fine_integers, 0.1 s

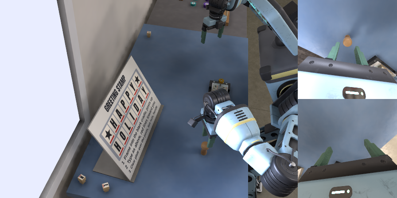R 404 -297 132, 0 1 -100, -73 -69 -1, 100. L 365 345 89, -1 -1 -100, 41 -91 1, 46. Base. Camera 440 1144 1033, 14 -71 -69, -98 -21 2
40425,-29652,13177,-28759,12417,56,9976,36461,34477,8947,30631,6579,-114,4625,0,0,0

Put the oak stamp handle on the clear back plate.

40432,-29661,13159,-28777,12425,54,9976,36459,34519,8645,30565,6714,-100,4625,3,-21,0
